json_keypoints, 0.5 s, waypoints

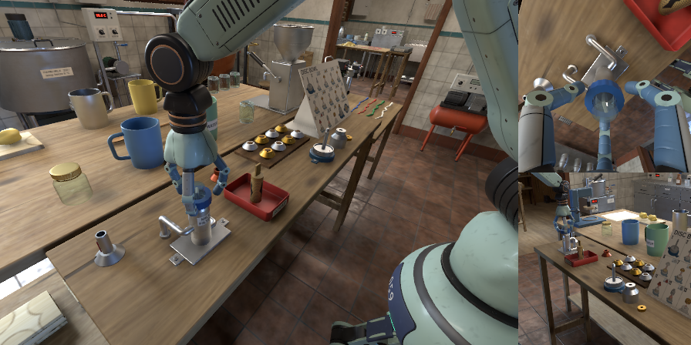R 509 32 137, -1 0 -100, -99 16 1, 67, tips 0 -41 147, 36 21 146, -36 21 146. Base. Camera 287 354 457, 23 -79 -56, -95 -32 6
{"arm": {"points": [509.7, 31.8, 257.4, 551.6, 24.7, 137.1, 466.2, 39.0, 137.7], "thumb": [0.0, -41.1, 146.7], "index": [35.9, 20.9, 146.2], "middle": [-35.5, 21.0, 146.3]}, "base": [0.0, 0.0, 0.000]}

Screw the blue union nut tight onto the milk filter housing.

{"arm": {"points": [510.0, 31.5, 256.4, 537.2, 19.6, 136.3, 481.3, 43.9, 136.6], "thumb": [0.0, -32.0, 146.7], "index": [29.1, 17.4, 146.3], "middle": [-28.7, 16.9, 146.3]}}
